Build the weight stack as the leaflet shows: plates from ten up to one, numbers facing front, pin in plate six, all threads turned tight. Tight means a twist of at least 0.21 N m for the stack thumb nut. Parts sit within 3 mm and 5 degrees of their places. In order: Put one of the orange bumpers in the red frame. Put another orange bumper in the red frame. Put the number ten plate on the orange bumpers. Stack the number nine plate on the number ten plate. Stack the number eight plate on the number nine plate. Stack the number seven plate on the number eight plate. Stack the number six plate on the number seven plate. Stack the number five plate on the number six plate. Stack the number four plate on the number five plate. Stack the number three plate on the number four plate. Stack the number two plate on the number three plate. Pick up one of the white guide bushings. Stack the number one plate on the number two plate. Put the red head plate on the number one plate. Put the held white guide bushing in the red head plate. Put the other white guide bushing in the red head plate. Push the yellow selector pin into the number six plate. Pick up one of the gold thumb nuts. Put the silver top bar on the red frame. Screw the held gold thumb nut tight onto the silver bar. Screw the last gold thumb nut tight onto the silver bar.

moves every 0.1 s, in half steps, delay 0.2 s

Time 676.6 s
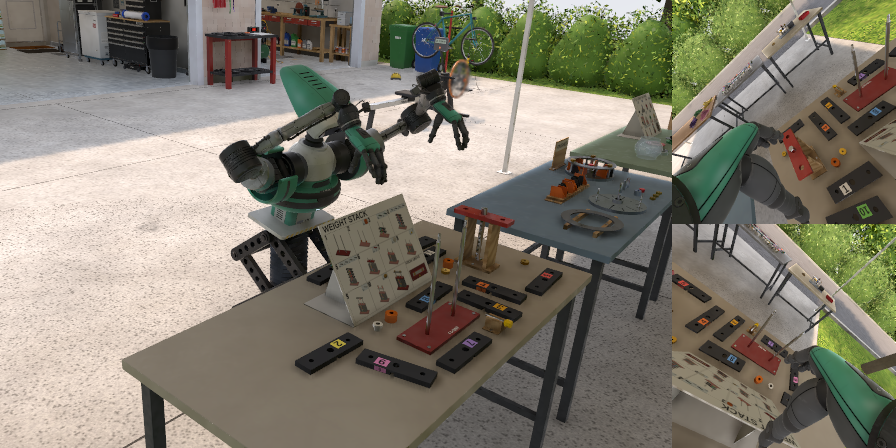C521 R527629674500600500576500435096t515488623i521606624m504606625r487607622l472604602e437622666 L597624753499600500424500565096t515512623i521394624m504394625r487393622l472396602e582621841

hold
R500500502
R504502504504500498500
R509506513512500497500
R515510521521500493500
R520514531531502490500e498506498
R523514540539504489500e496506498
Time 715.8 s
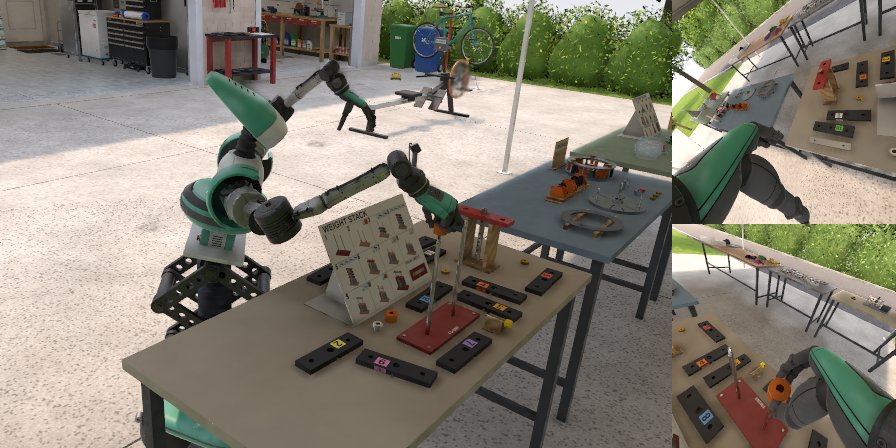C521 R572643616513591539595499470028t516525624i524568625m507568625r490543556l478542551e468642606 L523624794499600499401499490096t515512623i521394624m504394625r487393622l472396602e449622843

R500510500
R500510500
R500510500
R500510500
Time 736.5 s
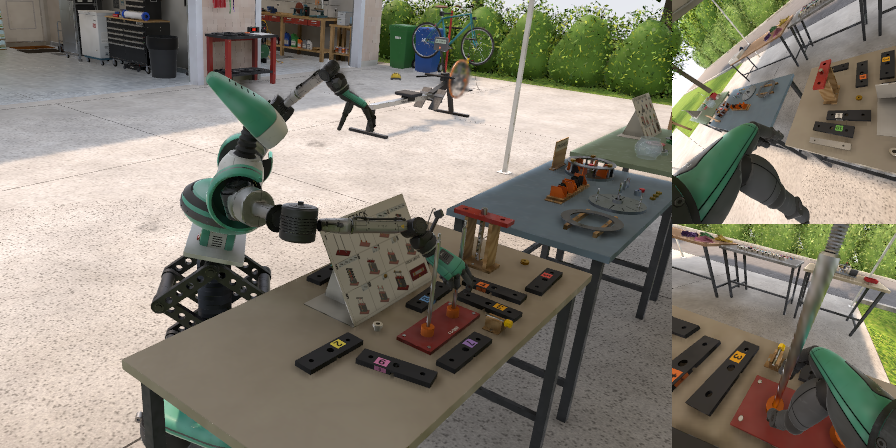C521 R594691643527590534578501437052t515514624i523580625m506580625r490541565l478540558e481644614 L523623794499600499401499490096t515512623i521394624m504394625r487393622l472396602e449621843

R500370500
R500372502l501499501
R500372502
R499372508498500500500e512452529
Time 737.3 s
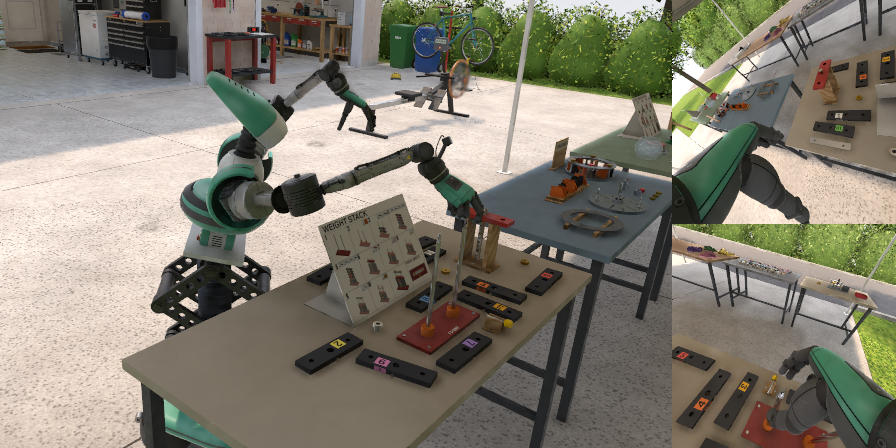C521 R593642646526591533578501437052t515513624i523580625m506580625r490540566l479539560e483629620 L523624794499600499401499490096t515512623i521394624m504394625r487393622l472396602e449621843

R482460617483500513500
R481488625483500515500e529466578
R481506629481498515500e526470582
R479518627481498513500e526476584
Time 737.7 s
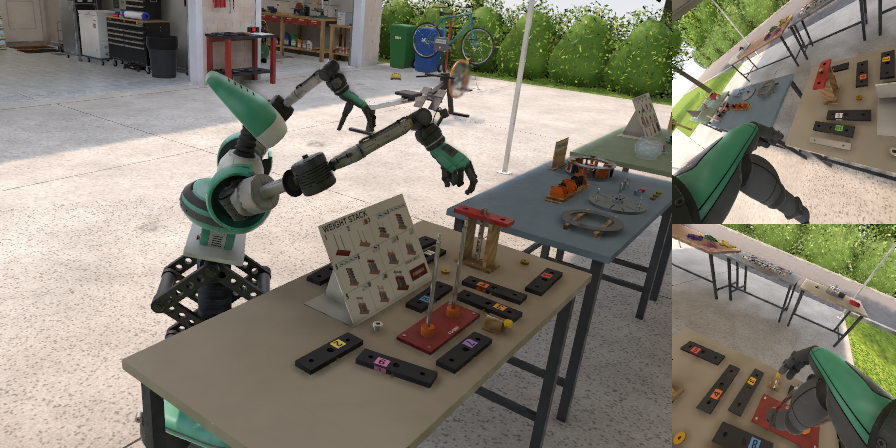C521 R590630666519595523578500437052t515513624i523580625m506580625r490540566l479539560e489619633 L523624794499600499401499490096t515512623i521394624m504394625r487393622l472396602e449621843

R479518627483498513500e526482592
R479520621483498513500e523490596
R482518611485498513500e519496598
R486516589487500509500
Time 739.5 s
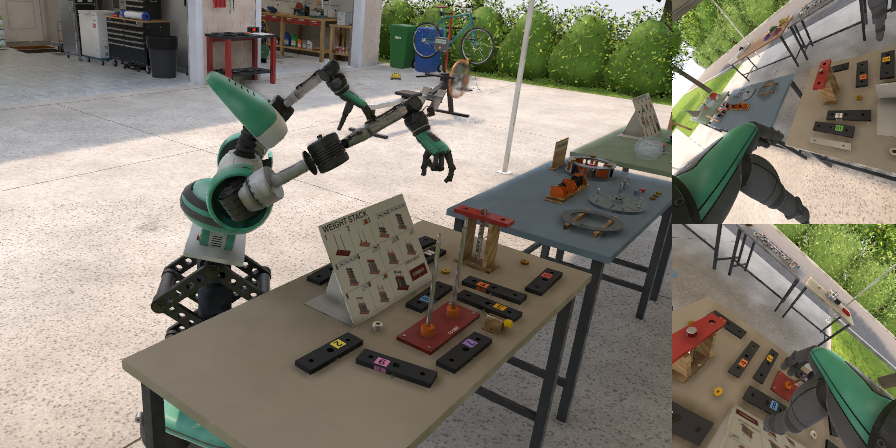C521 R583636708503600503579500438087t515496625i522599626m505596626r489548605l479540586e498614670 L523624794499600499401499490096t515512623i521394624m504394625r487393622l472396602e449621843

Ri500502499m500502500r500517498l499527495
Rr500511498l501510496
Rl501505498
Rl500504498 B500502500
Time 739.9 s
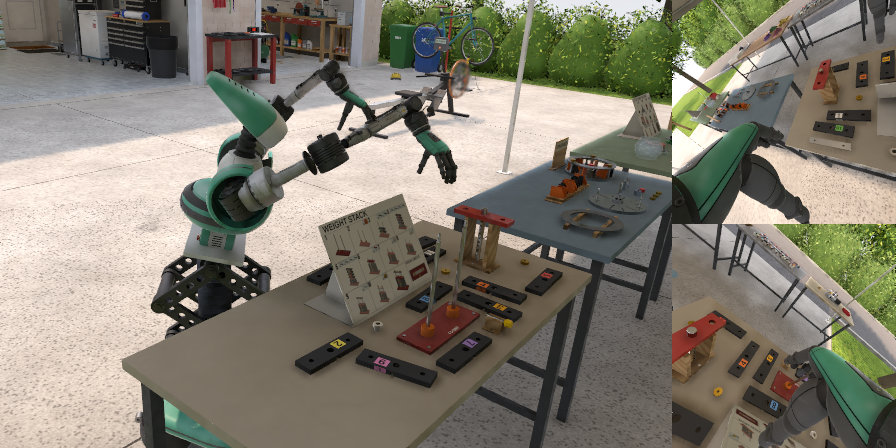C521 R583636708503600503579500438096t515488623i521604625m504606625r488600622l472598605e498614670 L523624794499600499401499490096t515512623i521394624m504394625r487393622l472396602e449621843

Rr500501500 B501510500
B502521500
R499500508498500500500 B503533499
B503543499
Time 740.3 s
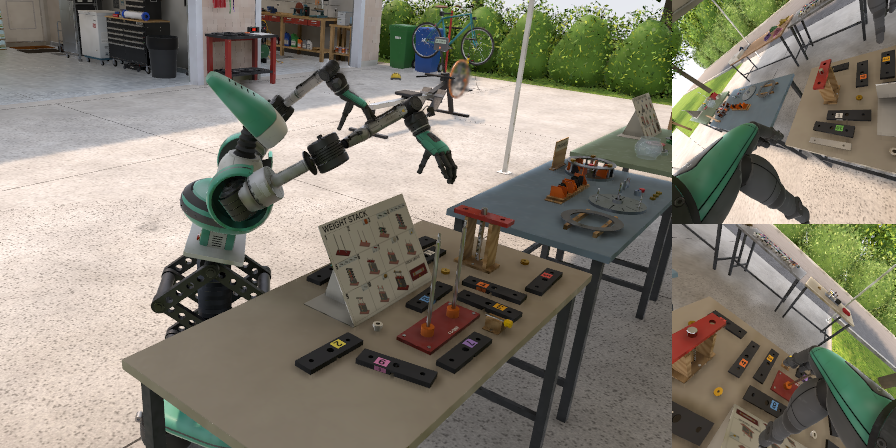C521 R583637709503600503579500438096t515488623i521601626m504606625r488607621l472604602e498614671 L523623794499600500401499490096t515512623i521394624m504394625r487393622l472396602e449621844

R499498510 B504552499
B504558499
B505562499
B505563499
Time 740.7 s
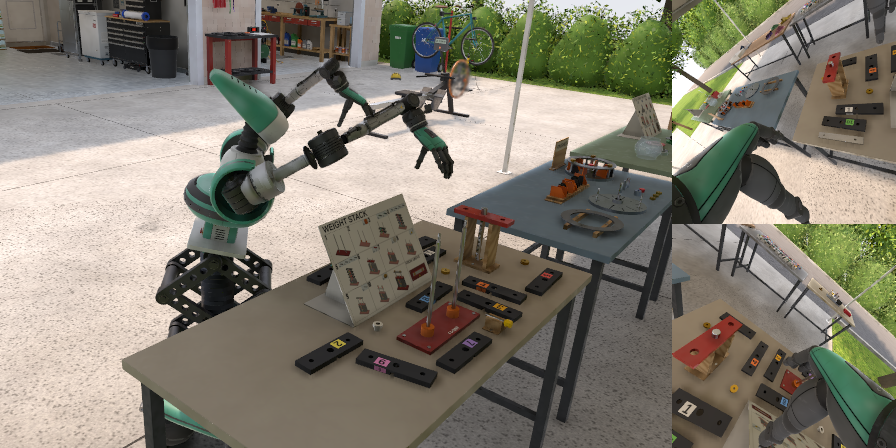C521 R582637725503600502579499438096t515488623i521601626m504606625r488607621l472604602e498614688 L523624811499600500400499490096t515512623i521394624m504394625r487393622l472396602e449621860

B505562499
B505559499
B504554499
B504546499
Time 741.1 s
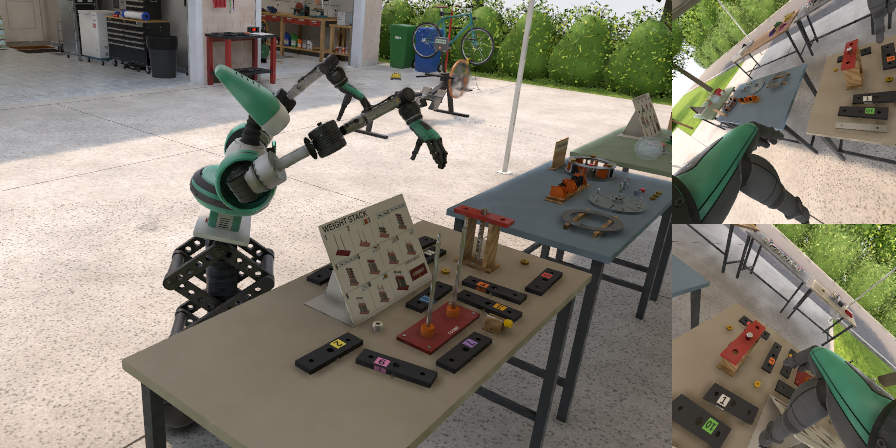C521 R582636754503600502578499438096t515488623i521601626m504606625r488607621l472604602e497614719 L522624839499600499400499490096t515512623i521394624m504394625r487393622l472396602e449621891

B503537499
B502526500
B501515500
hold
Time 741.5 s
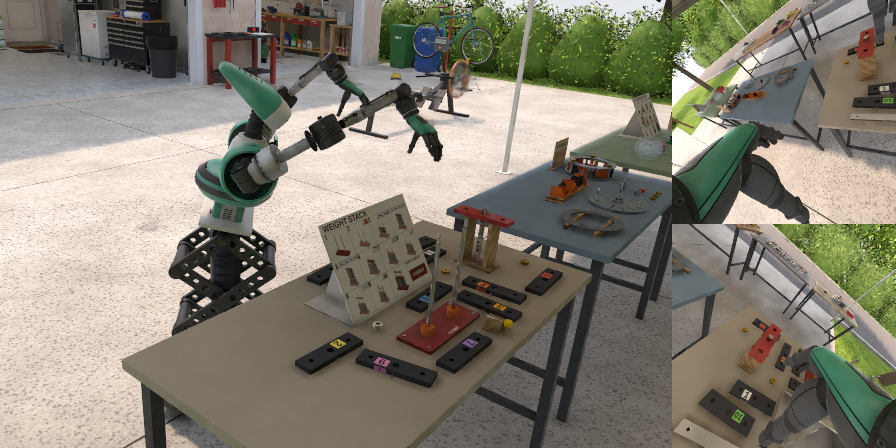C521 R582636770503600502578499438096t515488623i521601626m504606625r488607621l472604602e497614732 L522624856500600499400499491096t515512623i521394624m504394625r487393622l472396602e449621905

hold
hold
hold
hold
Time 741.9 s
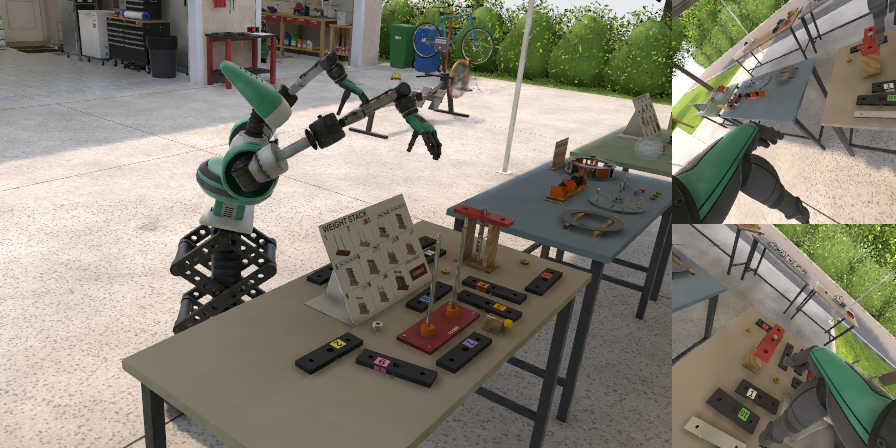C521 R582636773503600502578499438096t515488623i521601626m504606625r488607621l472604602e497614736 L522624859499600499400499491096t515512623i521394624m504394625r487393622l472396602e449621909

hold
hold
hold
R500516498t500507501i500500499m500497500r500497500l500498501
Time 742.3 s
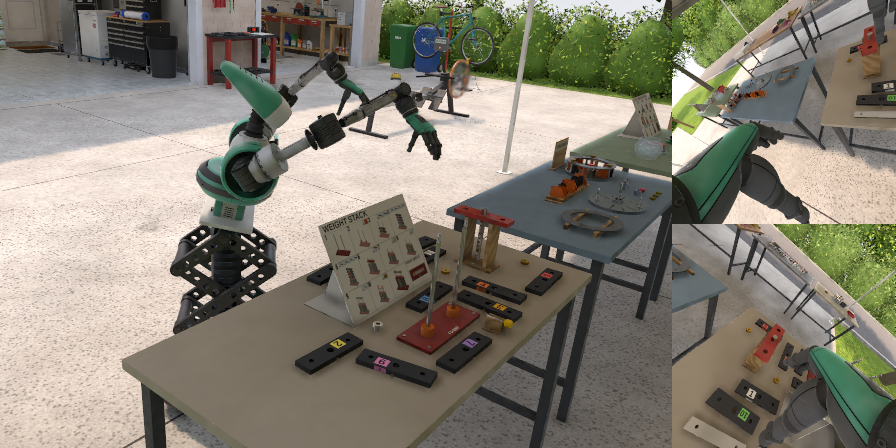C521 R582636774503600502578499438096t515488623i521601626m504606625r488607621l472604602e497614736 L522624859499600499400499491096t515512623i521394624m504394625r487393622l472396602e449621909

R500538500t500509501i500494500m500492500r500491500l500494503
R500570500t500508501i500492500m500488500r500488500l500491505
R500594498t500506500m500489500r500490500l500495502
R498618498t500505500i500499499m500495500l500497501e511530459
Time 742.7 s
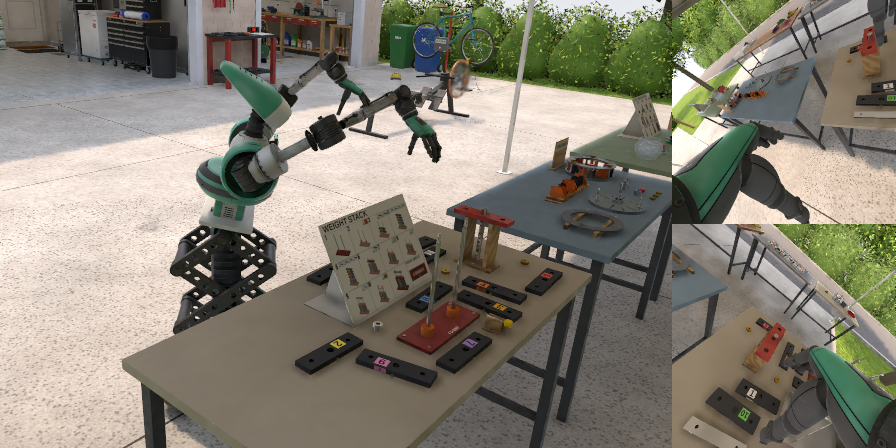C521 R582640773503600502578499438092t515494624i521599626m504603625r488603621l472600604e497615734 L522624859500600499400499491096t515512623i521394624m504394625r487393622l472396602e449621909

R498630498t500503501i500502500m499500500
R498636498t500508501i500497500m500499500
R500636498t500502500i500500499m500499500
R500634498t500506500i500497500m500498500e515548487
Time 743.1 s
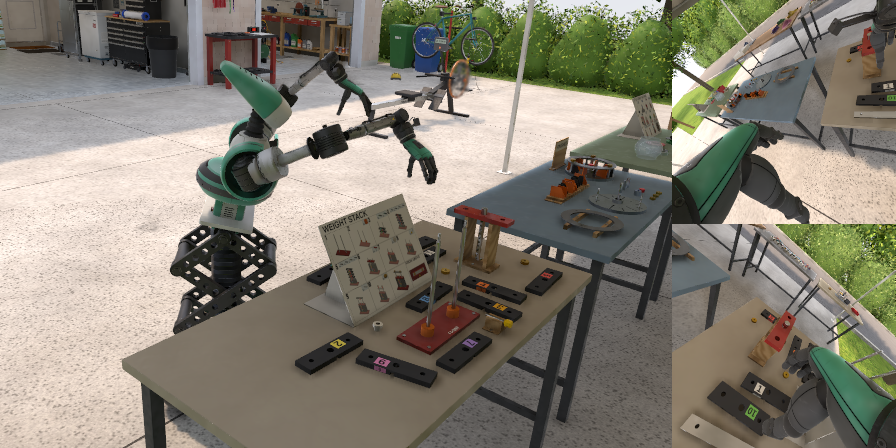C521 R582662773503600502578499438078t515500624i521594626m504594625r488593621l472594607e500621726 L522623859500600499400499491096t515512623i521394624m504394625r487393622l472396602e449621909

R500634498t500508500i500497501m500497500e514546495
R498624498t500497499i500500501m500499500l500498501e514546499
R498610500i500501500e512544503
R498584500i500502499m500501500l500499501
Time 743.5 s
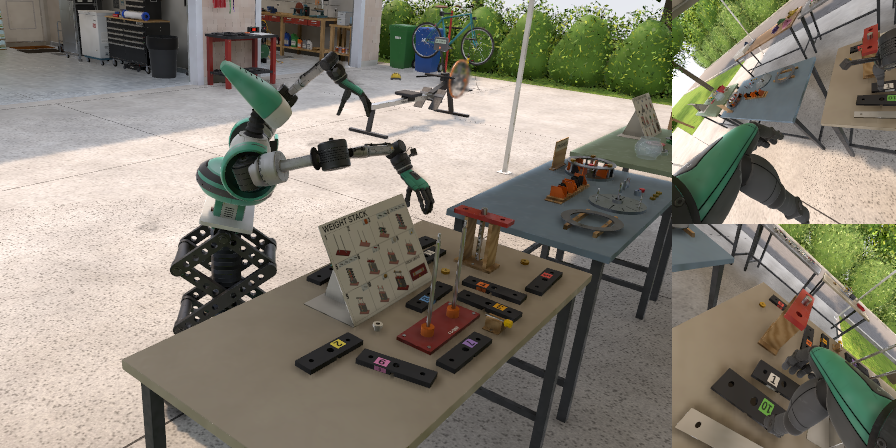C521 R582693773503600502578499438067t515508625i521590626m504592625r488593621l472594607e504634723 L522624859499600499400499491096t515512623i521394624m504394625r487393622l472396602e449621909

R500552500t500497500l500501500
R500526498l500502499
hold
hold
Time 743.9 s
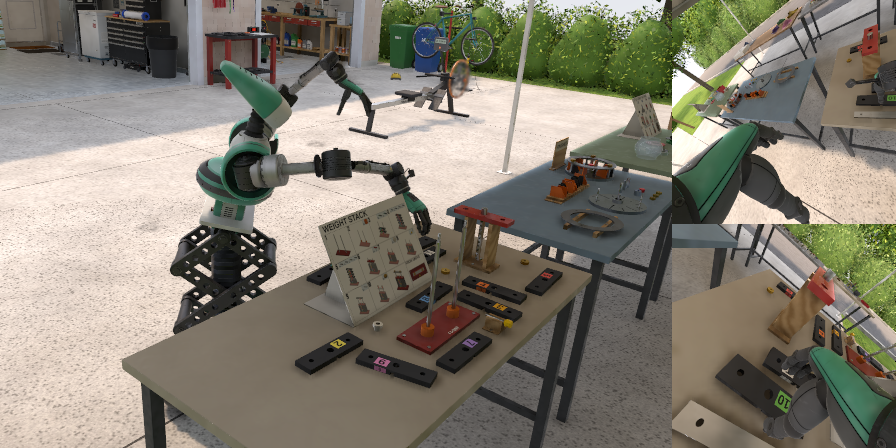C521 R582709773503600502578499438075t515502624i521592625m504592625r488593621l472593608e506639724 L522624859499600499400499491096t515512623i521394624m504394625r487393622l472396602e449621909

hold
hold
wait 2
R500512498t500502500r500495500l499499500
R502526496t500505500i500497500m500499500
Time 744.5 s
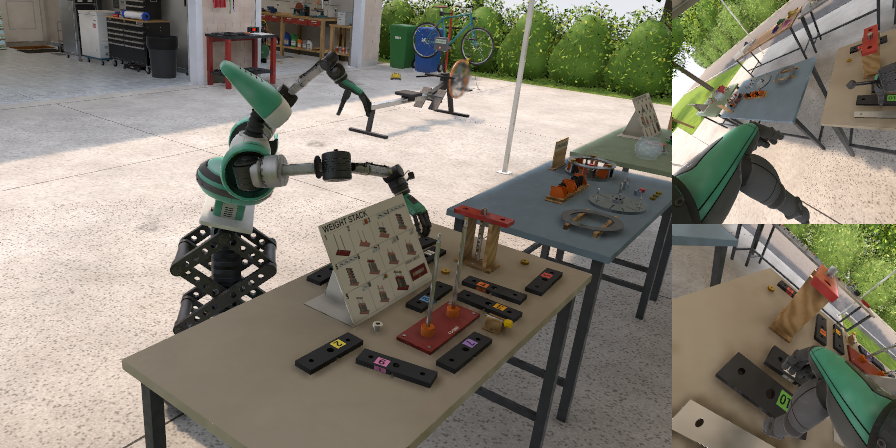C521 R582709772503600502578499438076t515502624i521592625m504592625r488593621l473591608e506640724 L522624859499600499400499491096t515512623i521394624m504394625r487393622l472396602e449621909

R503546492t500502500i500498500m500498500r500498500
R505556492t500502500m500499500r500499500
R502554494t500506500i500496500m500497500
R500538498t500501500i500499500m500499500e504516506
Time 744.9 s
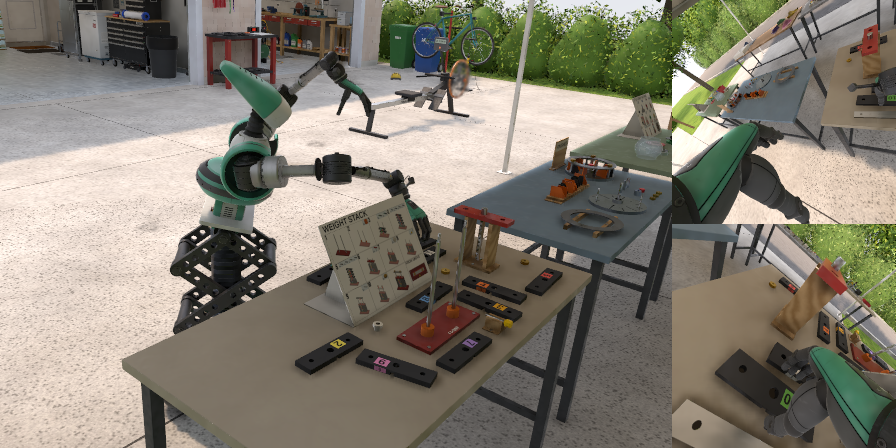C521 R582717771503600502578500438071t515505624i521590625m504591625r488590621l473587610e506644724 L522624859499600499400499491096t515512623i521394624m504394625r487393622l472396602e449621909

R500518500t500505500i500497500m500498500e502502506
Rt500498500i500499500m500498500
hold
Rm500499500
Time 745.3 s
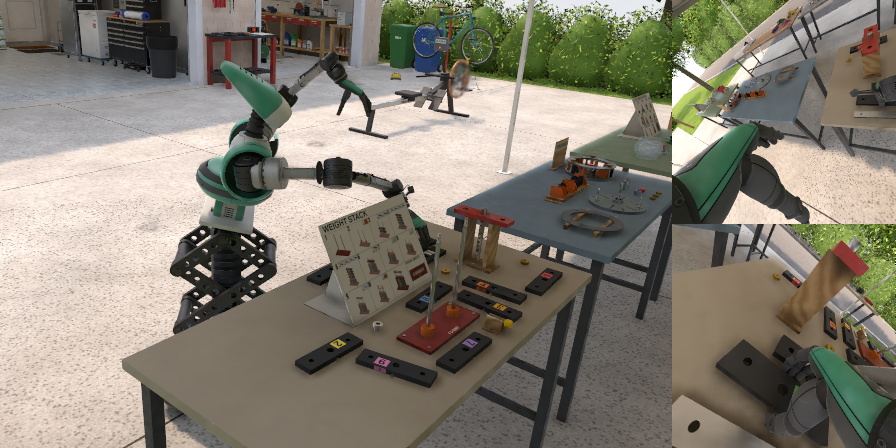C521 R583723771503600502578499438065t515508624i521588625m504589625r488589621l473586610e507646725 L522624859499600499400499491096t515512623i521394624m504394625r487393622l472396602e449621909

Ri500501500
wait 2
R498502500t500505500i500495500m500495500r500495500l500499499
Rl500499499
R498502500t500505500i500495500m500495500r500495500l499500499
R500502502t500504500i501500500m500495500r500495500l499503498
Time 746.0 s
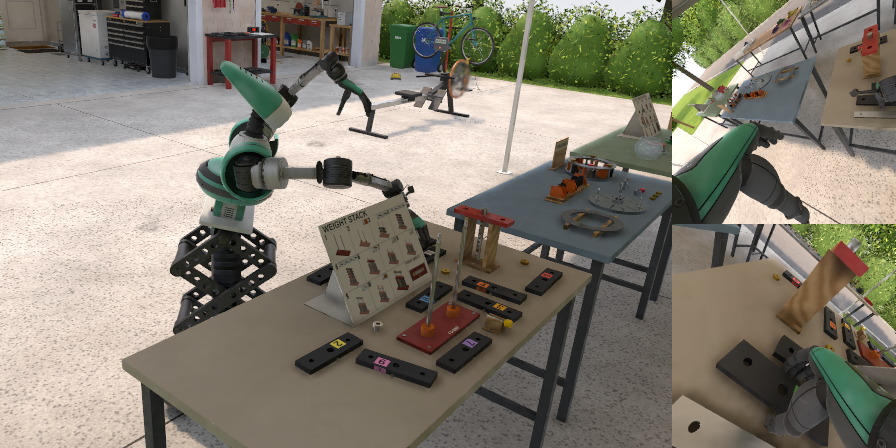C521 R583723771503600502578499438063t515508624i521586625m504586625r488587621l473584610e507646725 L522624859499600499400499491096t515512623i521394624m504394625r487393622l472396602e449621909

R500502502t500504500i500501500m500495500r500495500l499503498
Rt500504500m500499500r500495500l499505498
Rt500504500r500495500l499508498
Rt500504500r499500500
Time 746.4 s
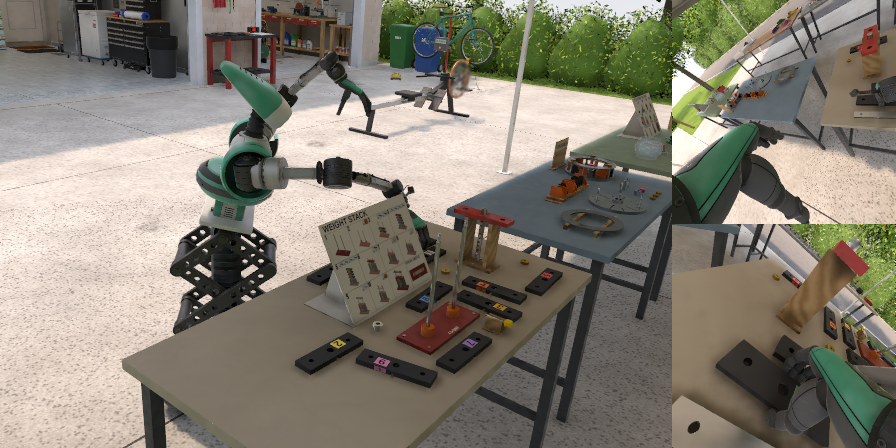C521 R583723771503600502578499438055t515513624i521585625m504582626r488581622l473582611e507646726 L522624859500600499400499491096t515512623i521394624m504394625r487393622l472396602e449621909

Rt501512499i500493500m500495500r500498500
Rt502526495i500485499m500491499r500496500l500501500
Rt503537489i500479497m500487497r500494499
Rr500494499
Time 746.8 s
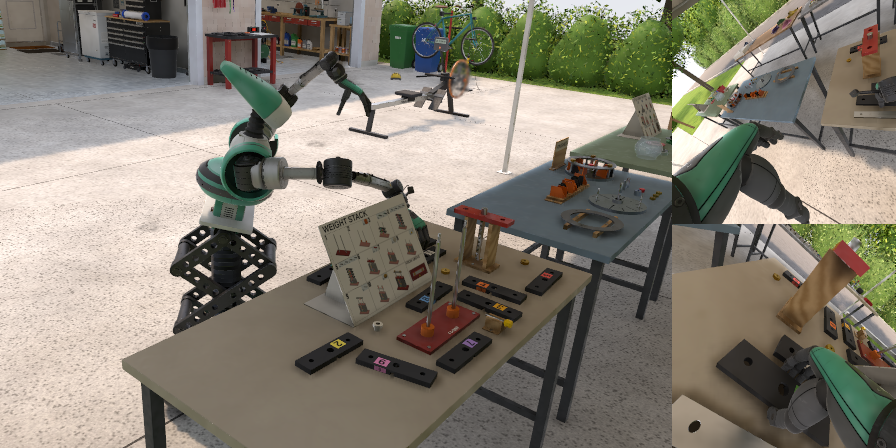C521 R583723771503600502578499438052t515516625i521584625m504583625r487581622l472590609e507646726 L522624859500600499400499491096t515512623i521394624m504394625r487393622l472396602e449621909

Rt503537488i499478497m501485497r500493499l500499500
hold
Rl500499500
Rt502536488l500498500
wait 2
R498498500502500502500
R498496500l500499500
R500490500
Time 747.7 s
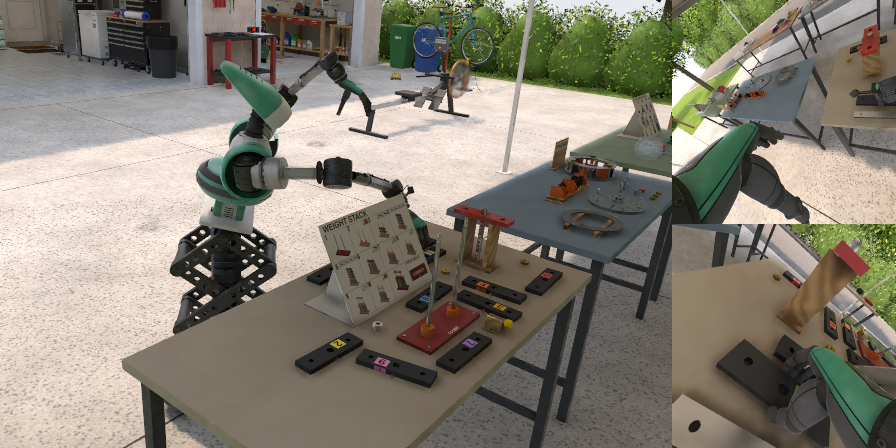C521 R583723771503600502578499438050t516517624i521583625m504581625r487580622l473586609e507646726 L522624859499600499400499491096t515512623i521394624m504394625r487393622l472396602e449621909

R500484500
R500480500
R500474500
R500472500t501537488r501494499l500499500
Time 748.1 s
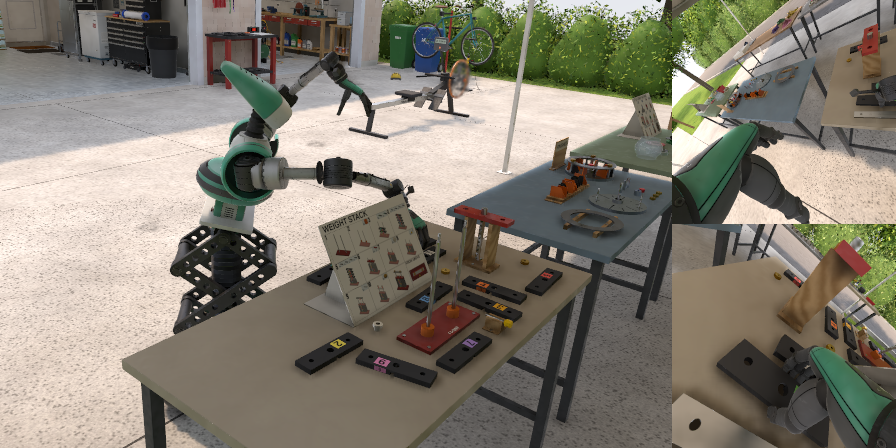C521 R582723771502600503579501438050t516517624i521583625m504581625r487580622l473585609e507646725 L523624859499600499400499491096t515512623i521394624m504394625r487393622l472396602e449621909

R500476500
R498476500
R498480500
hold
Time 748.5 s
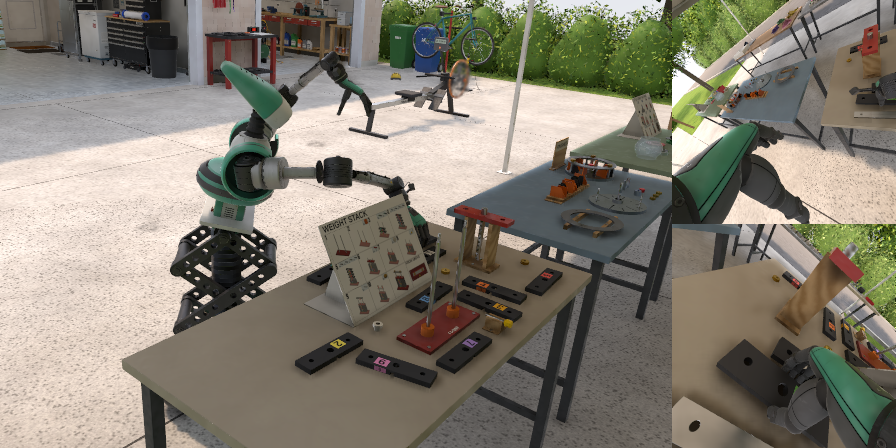C521 R583720771502600503578501438050t516517624i520582626m504581626r488580622l473584609e507644724 L523624859499600499400499491096t515512623i521394624m504394625r487393622l472396602e449621909

hold
hold
hold
hold
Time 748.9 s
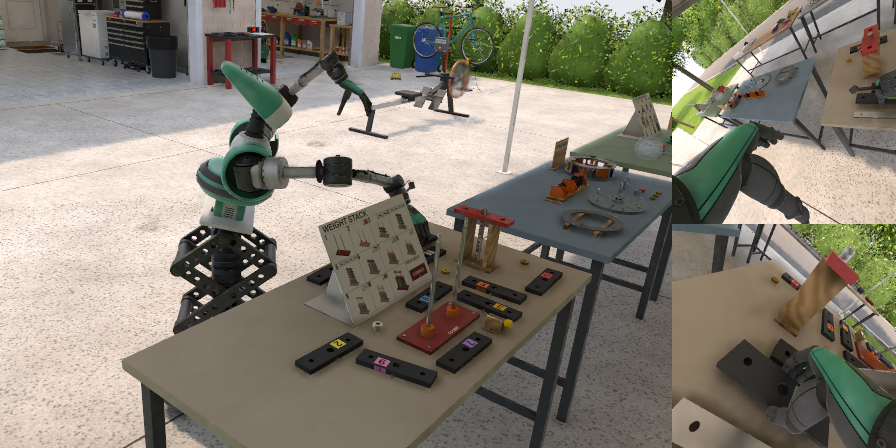C521 R583718771502600503578501438050t516517624i520582626m504581626r488580622l473584609e506644724 L523624859499600499400499491096t515512623i521394624m504394625r487393622l472396602e449621909

R498490502
R498488502t500537488m500487497l500499500
hold
hold
hold
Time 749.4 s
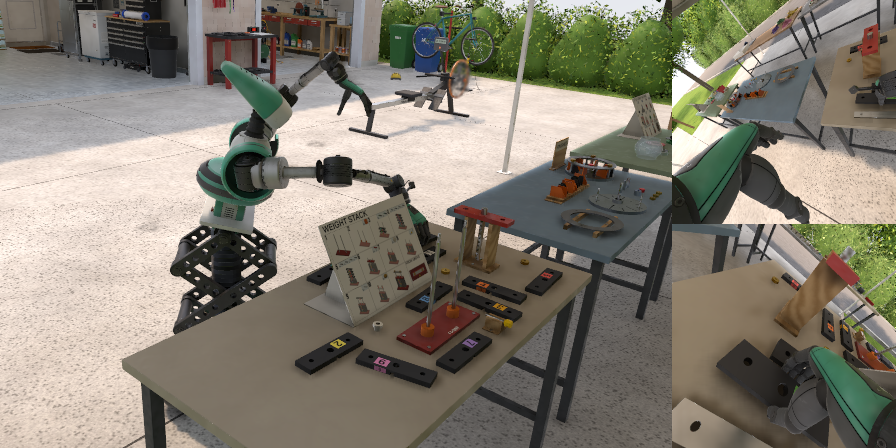C521 R583718771502600503578501438050t516517624i520582626m503581626r488580622l473583609e507644724 L523624859499600499400499491096t515512623i521394624m504394625r487393622l472396602e449621909

R496478500
R496462500
R498438500
R498420500e492464493
R498398500e488452493
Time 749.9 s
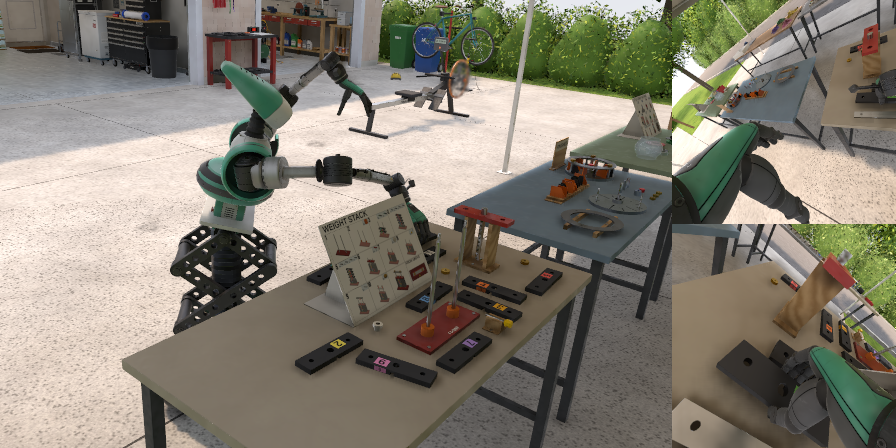C521 R583716771502600503578501438050t515517624i520582626m503581626r488580622l473583609e506643724 L523624859499600499400499491096t515512623i521394624m504394625r487393622l472396602e449621909

R498382500e488452495
R498374494e484448493
R499372488e482450493
R498376476e481454487
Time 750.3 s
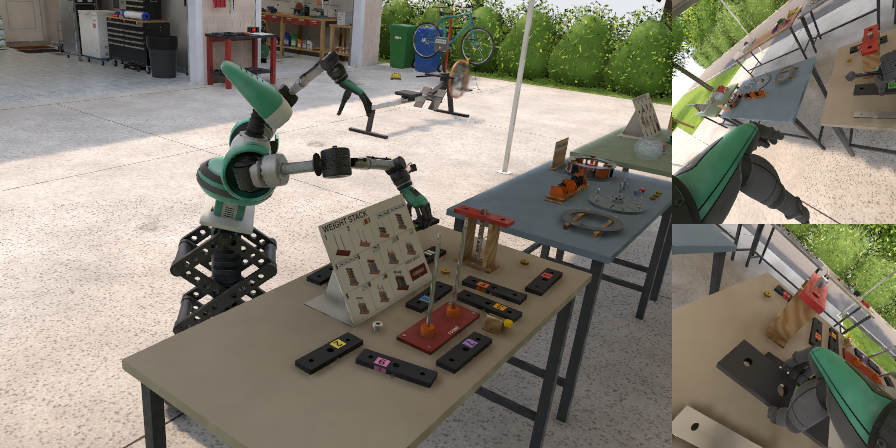C521 R583695771502600503578500438050t515517624i520582626m503581626r488580622l473583609e504632722 L523624859499600499400499491096t515512623i521394624m504394625r487393622l472396602e449621909

R501380462e479460480
R502386444498498500500t499537488i500479497l500499500e478464472
R503394432e476468468
R504406418500498498500e473474458
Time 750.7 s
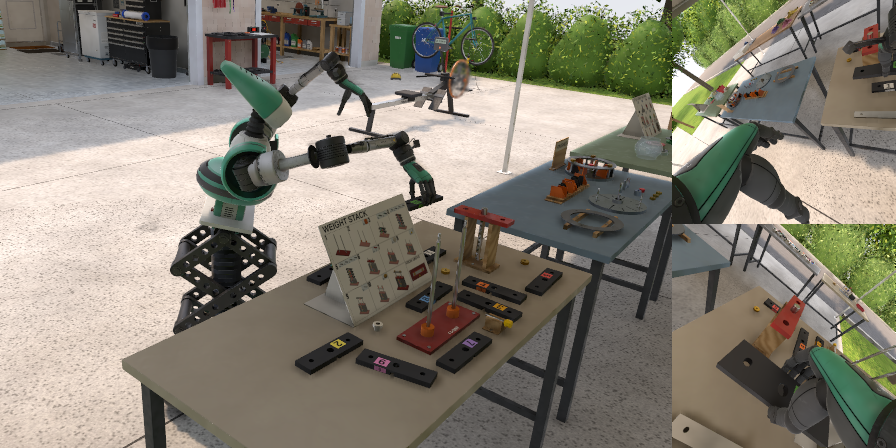C521 R583675767502600503578500438050t515517624i520582626m503581626r488580622l473583609e501626720 L523624859499600499400499491096t515512623i521394624m504394625r487393622l472396602e449621909

R505420408500498498500e473480456
R507430398500496500500e473490452
R506438394e475492456
R506442392500498500500e475494460
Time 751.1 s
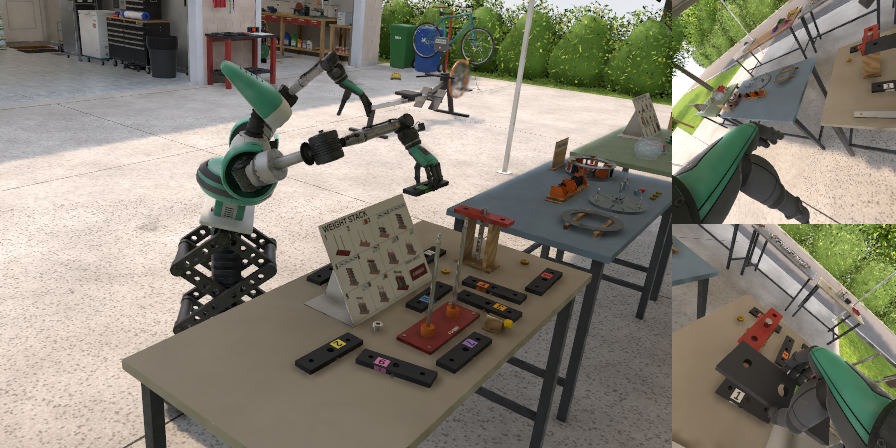C521 R584657751502600503579500439050t514517624i521582626m503581626r488580622l473582609e496621712 L523624859499600499400499491096t515512623i521394624m504394625r487393622l472396602e449621909

R506444392498498498500e476496464
R506442394498498498500e478498470
R506442394498496500500t502537488l500499500e483496481
R506442394e489496489
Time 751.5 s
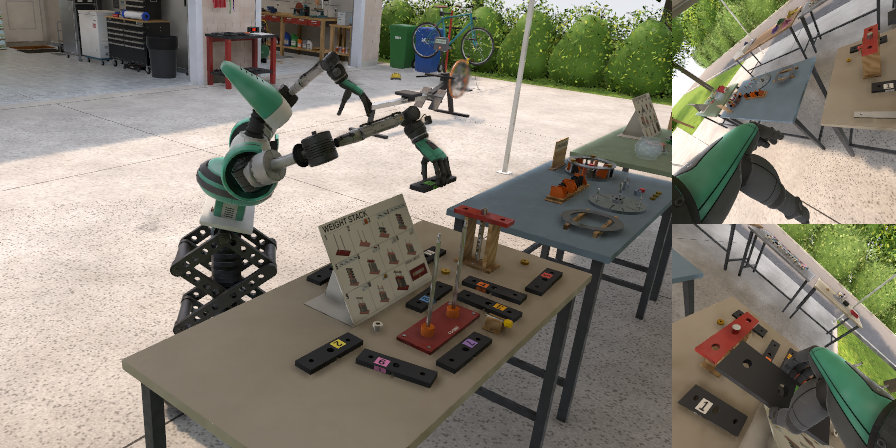C521 R586647729502600503581500441050t513517624i521582626m503581626r488580622l473582609e491620703 L523624859499600499400499491096t515512623i521394624m504394625r487393622l472396602e449621909

R505446396e492496495
R504452410500498498500e496492504
R503458426
R502466448
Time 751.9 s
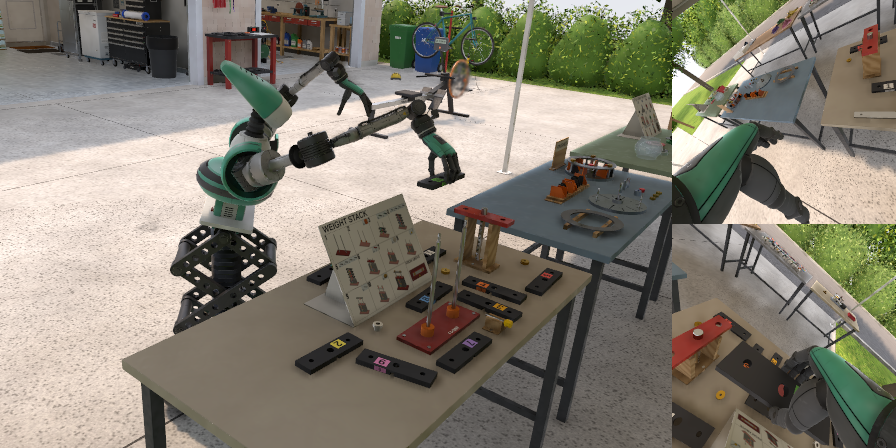C521 R588637707502600503582500443050t513517624i521582626m503581626r488580622l473581609e489620700 L523624859499600499400499491096t515512623i521394624m504394625r487393622l472396602e449621909

R500472468t503537488l500499500
R497482486
R496486498498500500500
hold
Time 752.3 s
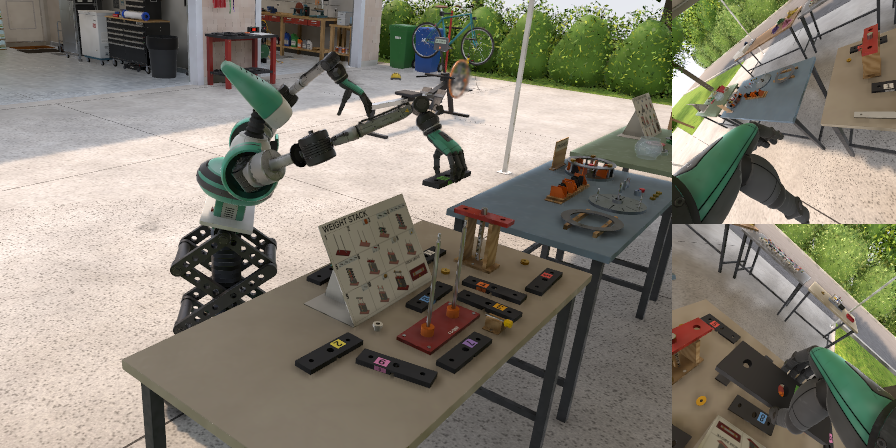C521 R589632695502600503582500443050t514517624i521582626m503581626r488580622l473581609e489619702 L523624859499600499400499491096t515512623i521394624m504394625r487393622l472396602e449621909

hold
R496492502
hold
B500498500
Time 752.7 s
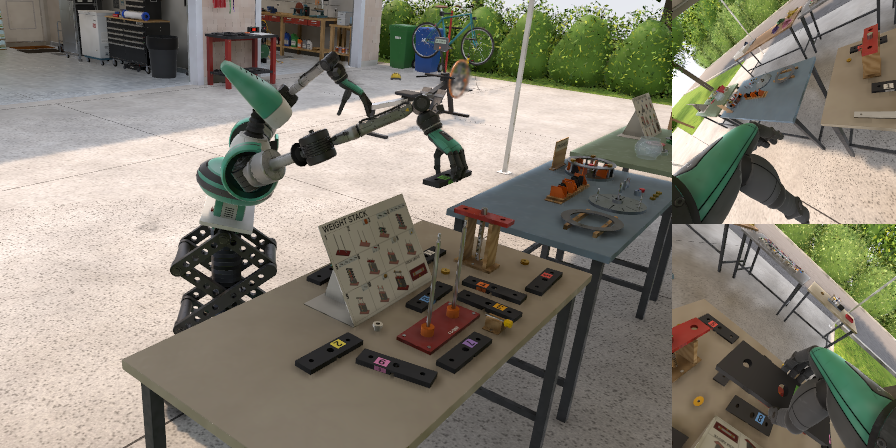C521 R589631694502600503582500443050t514517624i521582626m503581626r488580622l473580609e490619703 L523624859499600499400499491096t515512623i521394624m504394625r487393622l472396602e449621909

B500491500
B499480500
B498469500
B498460500
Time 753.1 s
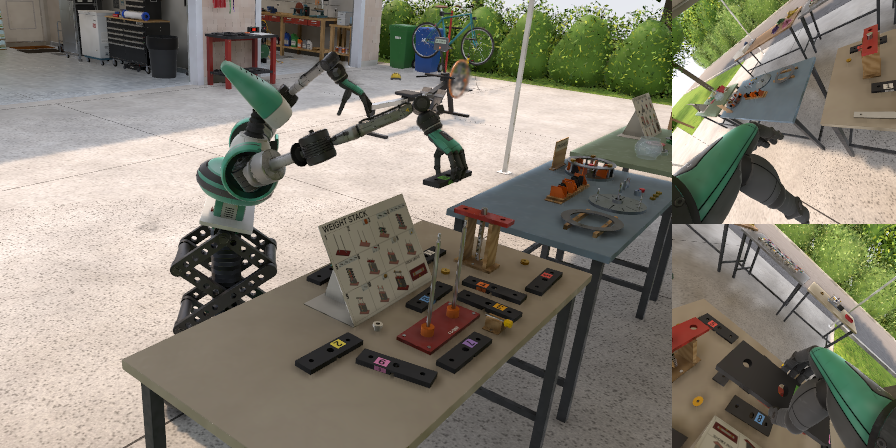C521 R589631693502600502582499443050t514517624i521582626m503581626r488580622l473580609e490619699 L523624858499600499400499491096t515512623i521394624m504394625r487393622l472396602e449621905

B497452500
B497446500
Rt503537488l500499500 B497442501
B497439501
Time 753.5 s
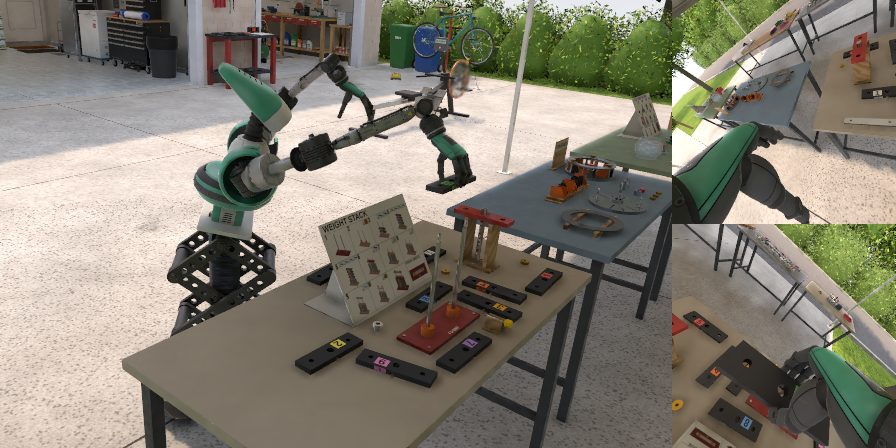C521 R590631675502600503582500443050t514517624i521582626m503581626r488580622l473580609e490619681 L524624840499600499400499491096t515512623i521394624m504394625r487393622l472396602e450621887

B497439500
B497440500
B497444500
B497449500
